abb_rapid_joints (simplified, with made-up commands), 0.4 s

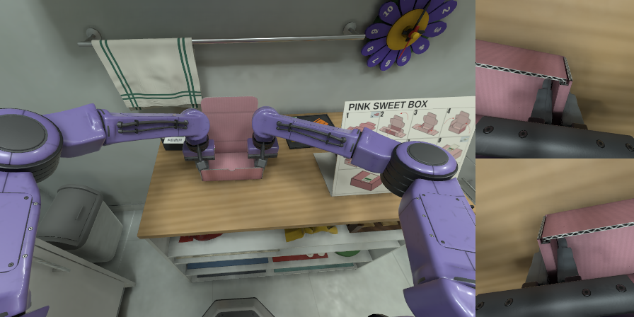R joints 89 27 82 81 -64 -95 83, 574 -107 872, 5 0 -100, 0 100 0, 13. L joints 111 15 48 79 -42 -70 69, 575 93 872, 5 0 -100, 0 100 0, 13. Torso joints 728. Base. Camera 130 -4 1440, 65 -4 -76, -5 -100 0
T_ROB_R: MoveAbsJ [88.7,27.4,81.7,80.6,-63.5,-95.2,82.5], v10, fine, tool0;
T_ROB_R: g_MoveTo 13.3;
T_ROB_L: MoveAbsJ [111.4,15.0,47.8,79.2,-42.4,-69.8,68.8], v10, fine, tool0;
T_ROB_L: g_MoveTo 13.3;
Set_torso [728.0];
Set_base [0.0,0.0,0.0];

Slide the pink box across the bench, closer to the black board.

T_ROB_R: MoveAbsJ [89.0,27.9,81.7,81.8,-63.7,-95.1,83.2], v150, fine, tool0;
T_ROB_R: g_MoveTo 9.0;
T_ROB_L: MoveAbsJ [112.0,15.3,47.7,80.4,-42.9,-69.3,69.3], v150, fine, tool0;
T_ROB_L: g_MoveTo 9.6;
Set_base [42.9,0.0,0.1];
